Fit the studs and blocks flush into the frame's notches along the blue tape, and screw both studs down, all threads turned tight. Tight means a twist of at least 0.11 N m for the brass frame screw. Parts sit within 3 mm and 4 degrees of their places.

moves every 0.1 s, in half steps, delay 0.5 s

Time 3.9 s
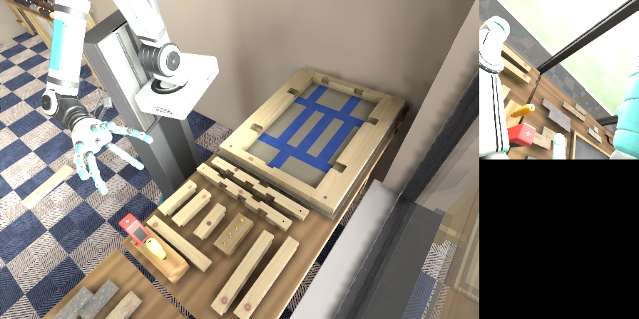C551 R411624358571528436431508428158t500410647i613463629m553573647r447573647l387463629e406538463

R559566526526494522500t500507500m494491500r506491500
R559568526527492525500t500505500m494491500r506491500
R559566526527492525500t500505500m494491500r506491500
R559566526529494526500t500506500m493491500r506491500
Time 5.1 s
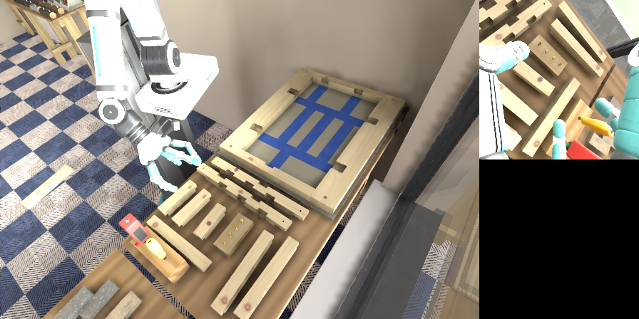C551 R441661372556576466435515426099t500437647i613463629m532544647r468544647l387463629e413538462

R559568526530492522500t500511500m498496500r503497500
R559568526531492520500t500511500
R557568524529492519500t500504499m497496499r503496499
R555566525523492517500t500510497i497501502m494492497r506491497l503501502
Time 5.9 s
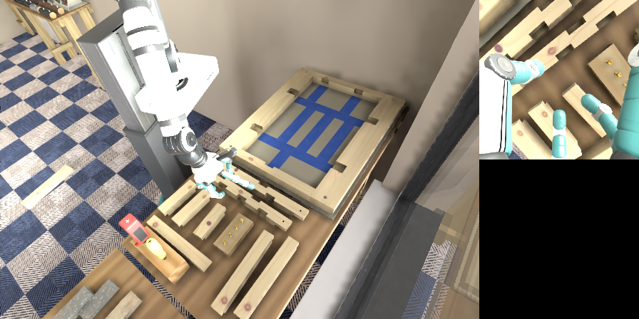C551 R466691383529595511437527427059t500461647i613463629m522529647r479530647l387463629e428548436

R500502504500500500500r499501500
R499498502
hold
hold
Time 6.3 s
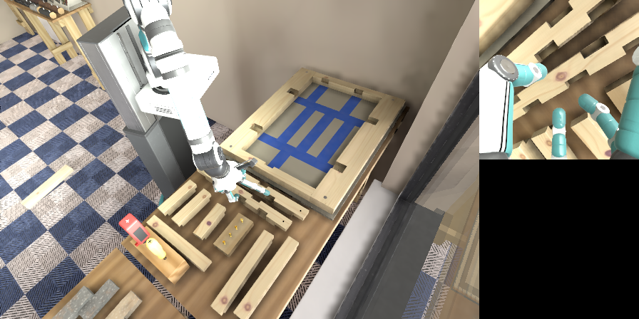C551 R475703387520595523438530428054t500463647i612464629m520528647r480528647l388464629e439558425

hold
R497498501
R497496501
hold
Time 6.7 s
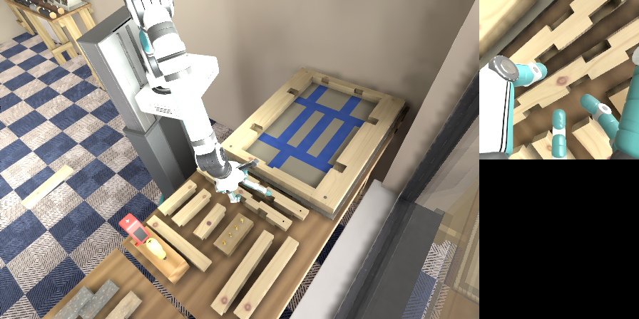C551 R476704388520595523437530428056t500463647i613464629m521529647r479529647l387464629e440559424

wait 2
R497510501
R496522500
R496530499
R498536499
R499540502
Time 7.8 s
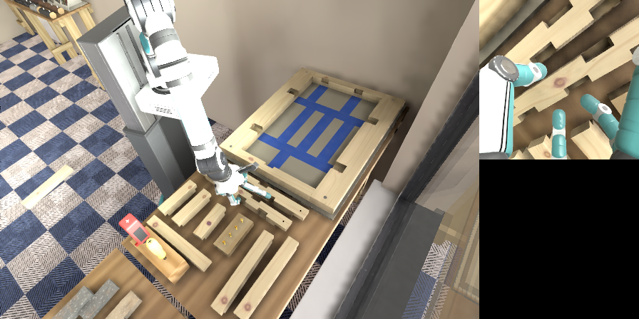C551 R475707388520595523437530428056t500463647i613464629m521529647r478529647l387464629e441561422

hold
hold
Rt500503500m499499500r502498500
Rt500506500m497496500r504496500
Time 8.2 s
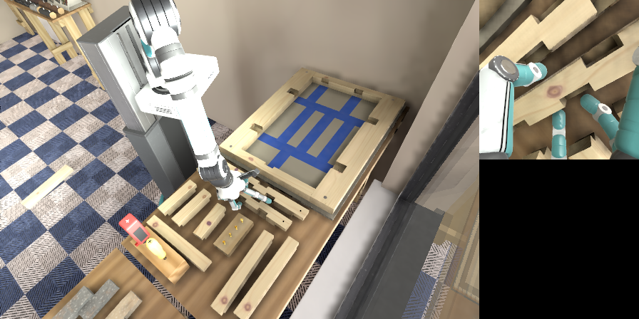C551 R476717388520595523438530428056t500463647i613464629m521529647r478529647l387464629e443567417

Rt500506500r504496500
Rt500506500m497496500r503495500
Rt500501500m497496500r503495500
Rm497496500r503495500
Rt500500499m497496500r500499499
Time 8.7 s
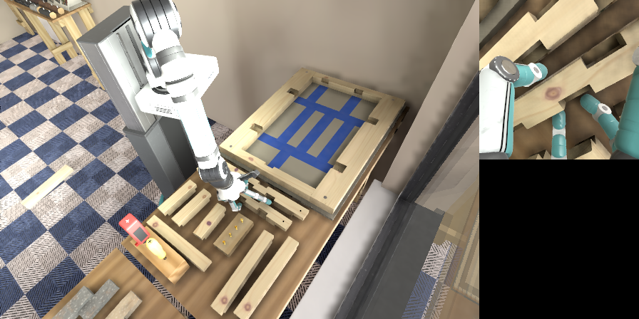C551 R475718388520595523437530428054t500465647i613464629m521529646r479528647l387464629e443568416

Rm497496500r500500499
Rm497496500
Rt500511496i498500502m496494497r505493497l502500502
Rt500520491i494502505m492489493r510486493l506502505
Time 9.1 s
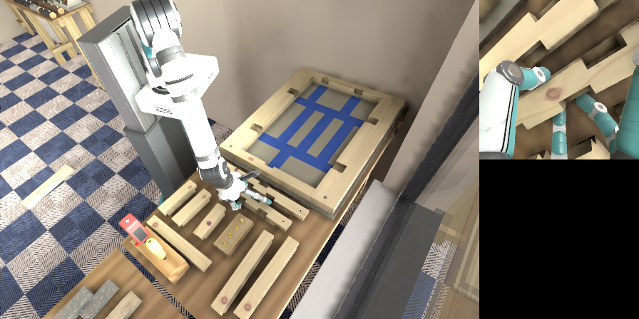C551 R475718388520595523437530428044t500470647i613464629m518524647r483524647l387464629e443568416

Rt500526487m489484489r513482490
Ri494502505m490483490r510483491l506502505
Ri494502505m493483491r507483491l506502505
Ri494502505m494483491l506502505
Ri494502504m495483491r506482491l506502504
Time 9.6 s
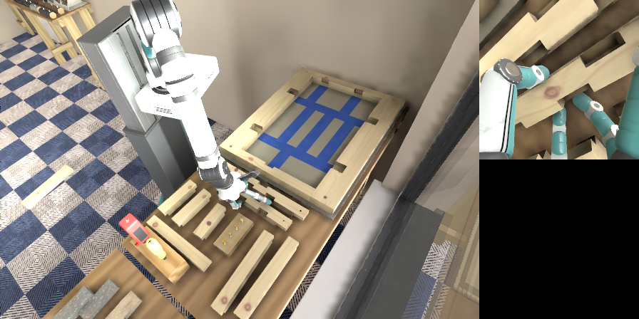C551 R475718388520595523437530428040t500468647i613463629m515521647r484522646l387463629e443568416

Ri494502504m495482491l506502504
R499498502i494502504l507502504
R499488502t500523488i494503504m496482491r505481491l507502504
R499474502i494503504m496481491l507502504
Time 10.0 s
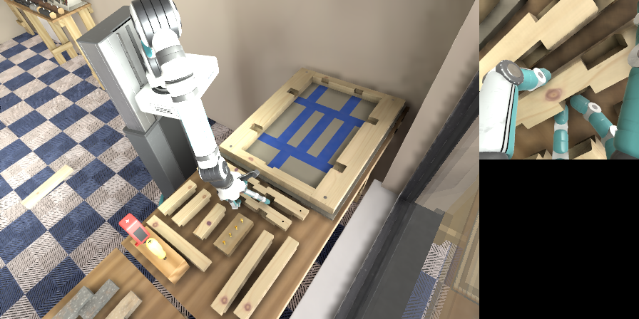C551 R475717388520595523437530428035t500471646i606466635m511521645r488521645l394466635e443568416

R497450501i494503504m497481491r504481490l506502503
R502430507
R524430528
R548444554500498500500m499481491r503480490l504501502
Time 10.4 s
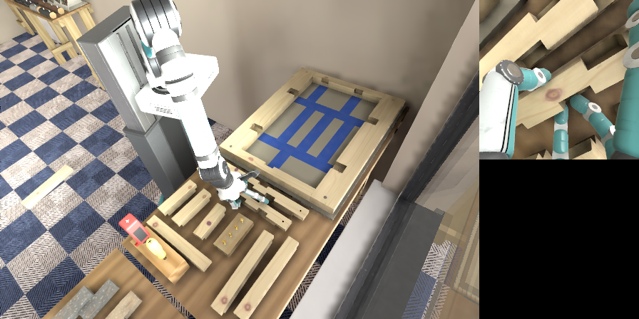C551 R475717388520595523438530428035t500471646i600467639m511521645r488521645l402468640e443567417

R565462571499498502500
R571476578497500503500
R573484578497500503500
R573486580497500501500i499501501m500481491r502480490
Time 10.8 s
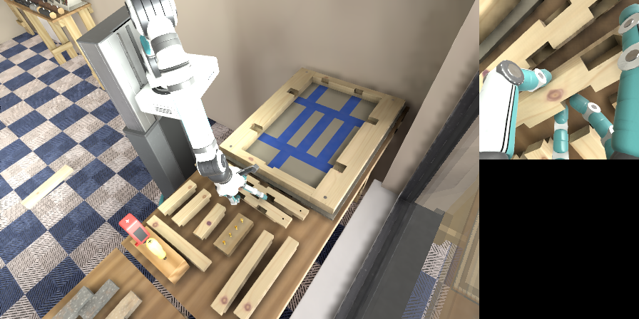C551 R475710388520595523438530428033t500472646i595469642m511520645r489520646l407470643e441561422

R573486578497500501500
R573488578497500503500
R573490578495498502500i500501500m501481492r501479490
R573492578
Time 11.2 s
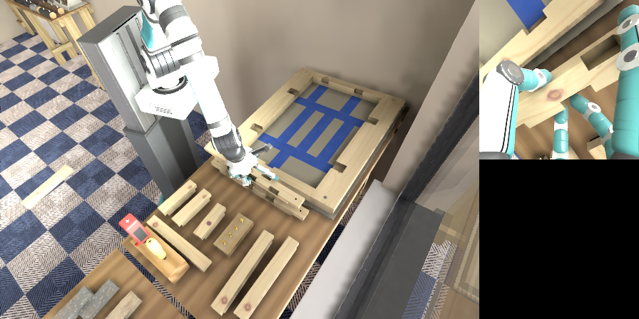C551 R489700401518596521437528427033t500472646i594468643m511520645r489520646l408469644e445554434

R573492578497500501500
R573492578497500503500m502481492r500479490
R573492578497500503500
R573494578497500503500
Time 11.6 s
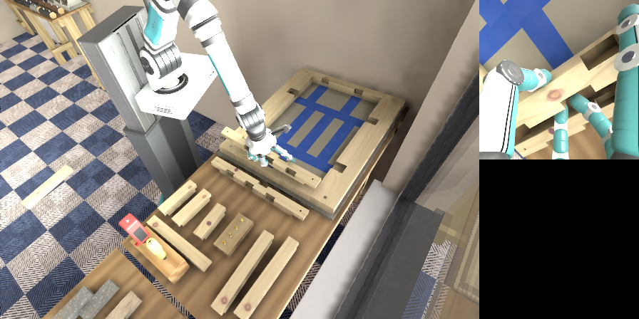C551 R505697418516597519437524426033t500472646i595468643m511520645r489520646l408469644e453552444

R571494578497500503500i499502501m503480492r499479490
R571494578497498501500
R574494577497498501500m504480492
R574496577497500501500
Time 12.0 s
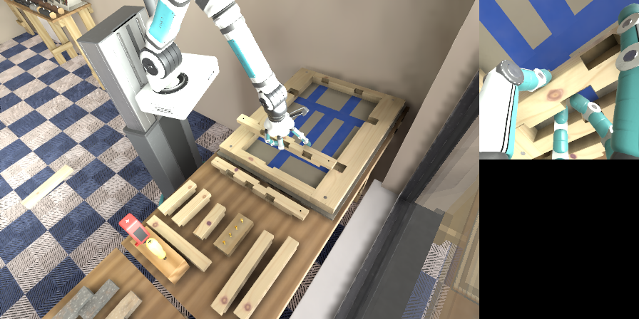C551 R521696435513598515437520425033t500472646i595468643m511520645r488520646l409469644e460552454

R573496578497500503500
R571496578497500503500t500521489i500502500m505481492r498479490
R571498578497500501500
R572498576497500501500
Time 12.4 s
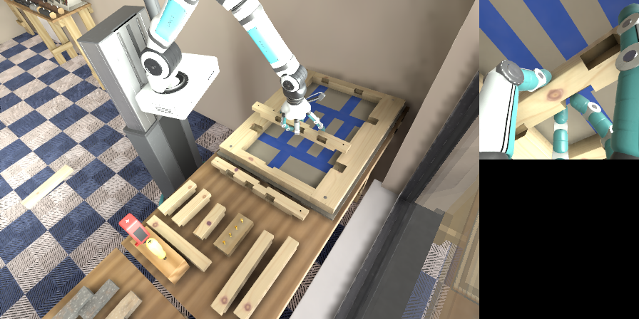C551 R537696452510599513437516424033t500472646i595468643m512520645r488520646l409469644e468555463

R572500576497500501500i498502501r498478490
R572504576497498501500
R564508569497498501500i497502502l502502501
R552510556
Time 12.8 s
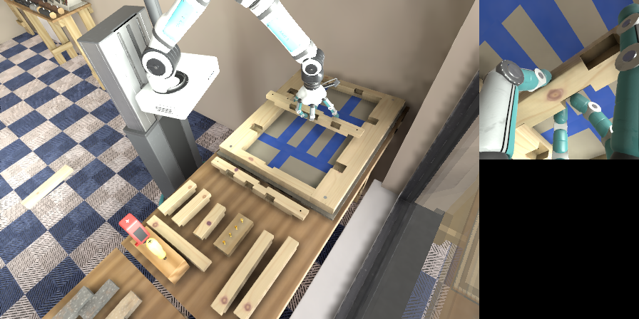C551 R552696467508599510437513424033t500472646i595468643m512519645r488520645l409469644e477562471

R531514533
R510518512
hold
R496500499i499502501m504481492r497478490
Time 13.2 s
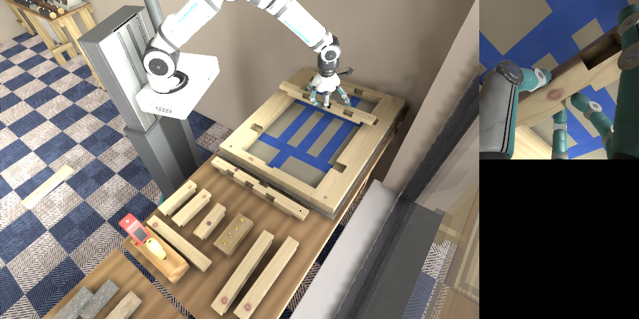C551 R568697484506600507436509423034t500472646i594468643m513519645r487520645l409469644e486571480

hold
hold
hold
hold
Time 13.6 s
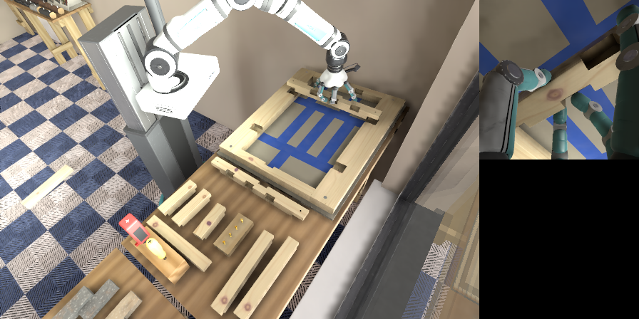C551 R578701494505600506437508423034t500472646i593468643m514519645r487520645l409469644e491580484

hold
R497496497
Ri499502500m505481493r497478490
hold
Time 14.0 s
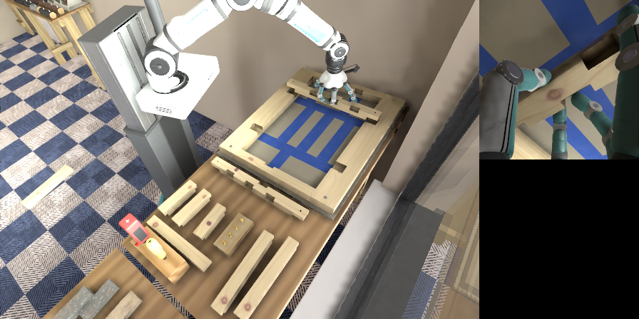C551 R578701494505600506437508423034t500471646i594468643m514519645r487519645l409469644e491580484

hold
R498500499498500499500t500521490i496503502
R497502501496500499500
R496504500496500499500
R496504500496500499500t500523488m503481492
R496504499t501521489m488498496r503473486
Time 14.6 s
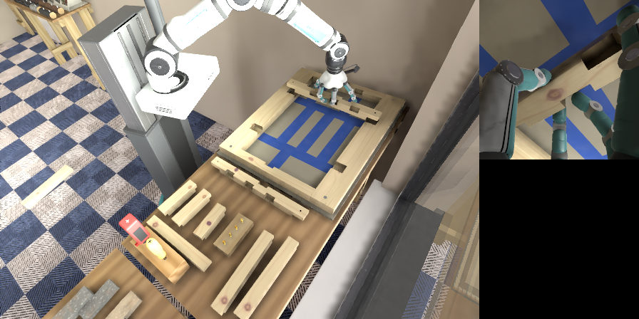C551 R578701494505600506437508423034t500471646i593468643m515519646r487519646l409469644e491580484

R498504499
R498508499
R498512499m497497498r504473485
R496514499m501497499
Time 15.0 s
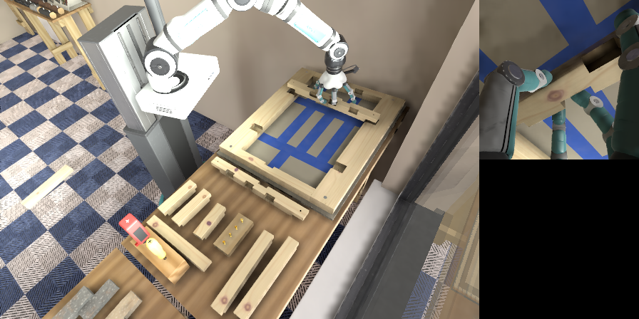C551 R578703494506600504437507423033t500473646i590470644m519510643r485520646l409468644e491580484

R496514499m503497500
R498512499
R501508498
R498502499
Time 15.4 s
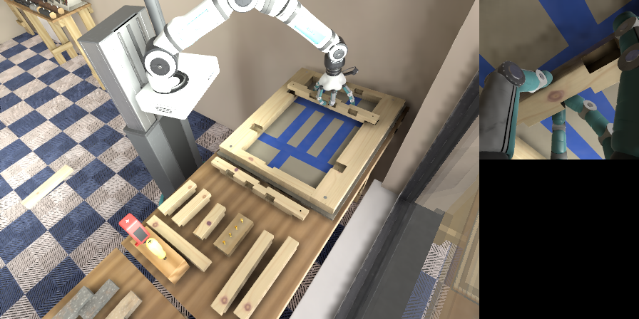C551 R578705494506600503437506423028t500474645i590471645m508511641r485521646l409468643e492581485

R496500500m503497499
hold
R494502500
R494502498m504497500
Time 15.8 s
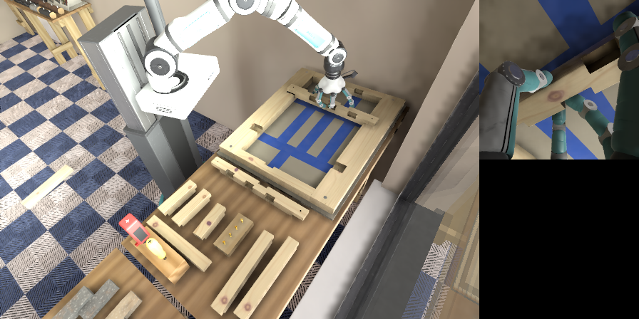C551 R578709494506600503437507423028t500473646i590471645m510511642r485521646l409468644e493583485

hold
R497502497
R497504497
R498504499
Rt499520490m503496499r505474486
R496506499t499520489
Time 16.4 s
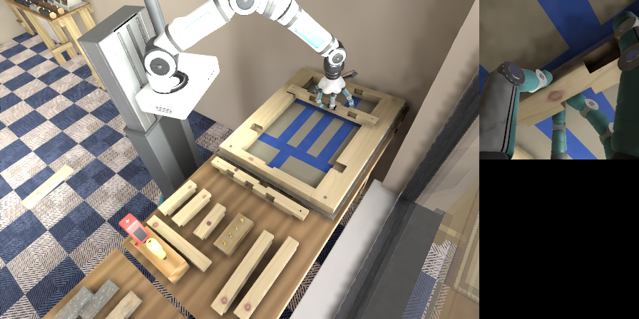C551 R578709494507600503437507423029t500473646i590471645m512511642r485520646l409467643e493583485

hold
hold
R496500499
R496492499t499519490m504496499
R496486499
R496482499t499520489
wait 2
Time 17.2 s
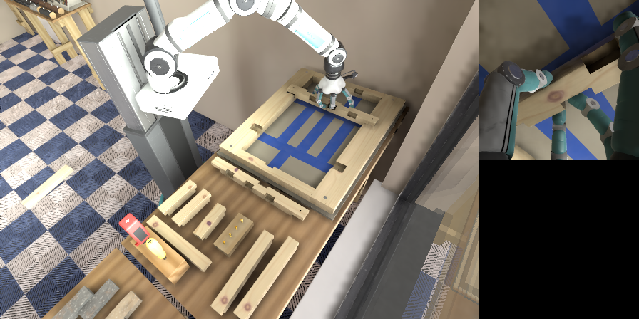C551 R578709494506600504437507423030t500473645i590471645m513511642r485520646l409467643e493584485

R498496499
hold
hold
R498496499498498499500
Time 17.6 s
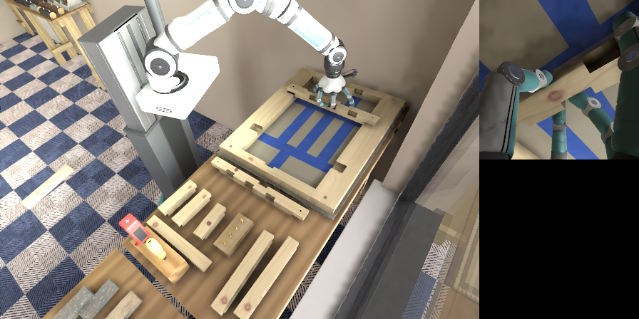C551 R578707494506600503437507423031t500473645i590471645m515511643r485520646l409468644e493582485

R500496500497496501500
R499496502497496501500
R500496500497496501500t499520489r506474485
R500500500t499520489
R498504499500498500500t499520489
R499504497t499520489
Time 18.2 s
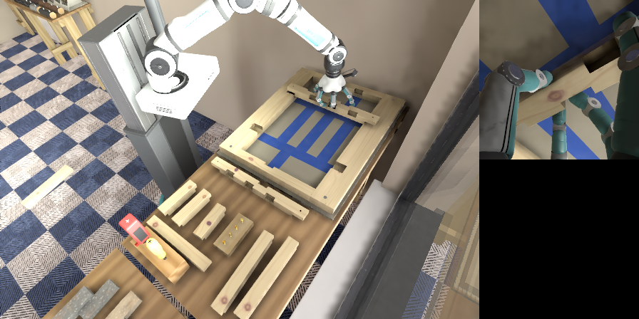C551 R578707494506600503437506422031t500473645i590471645m515511643r485520646l409468644e493582485

R499504497t499520489
Rt499520489
R497498501t499520489
R495496502t499520489r506474485
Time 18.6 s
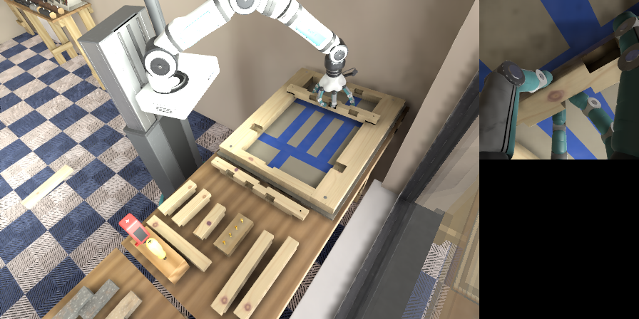C551 R578707495505600501439504421031t500473645i590471645m515511643r485521646l409468644e493584486

R494498500t499520489
Rt499520489
R498496495t499520489m503496499
R500496496t499520489
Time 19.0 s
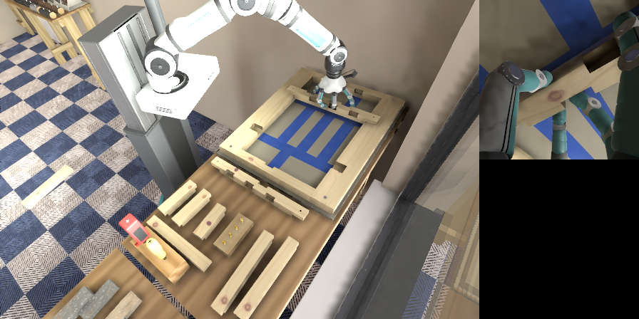C551 R578709495505600501440504420031t500473645i590471645m515511643r485521646l409468644e494585485

R501498496t499520490r507474485
R501498498t499520490m502496499
R500498500t499520489
Rt498520489
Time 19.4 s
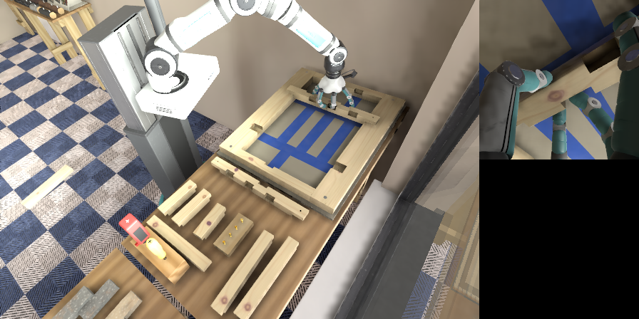C551 R578709495505600501440504420031t500473645i590471645m515511643r485521646l409468644e494584486

R496498500t498520489
Rt498520490
R494496498t498520490
R497496497t498520490
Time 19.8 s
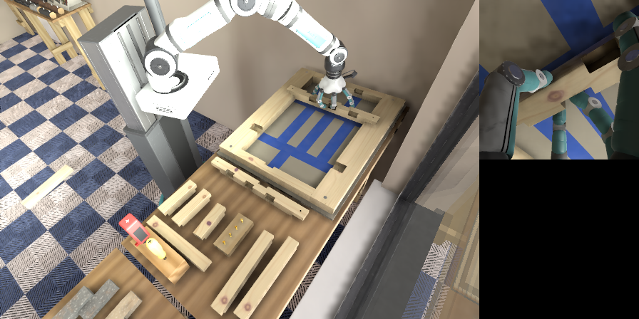C551 R578709495505600501440504420031t500473645i590471645m516511643r485521646l409468644e494585486

R500496496t498520489
Rt498521489
R501498498t498521489
Rt498520490
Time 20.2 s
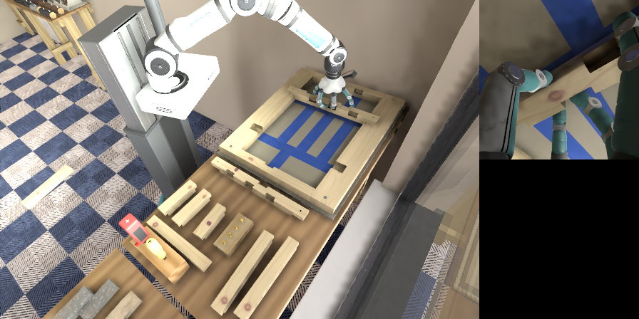C551 R578709495505600501440504420031t500473646i590471645m516511643r486521646l409468644e494585486

R498498499t498520490
Rt498520490
Rt498520490r508474485
Rt498520490
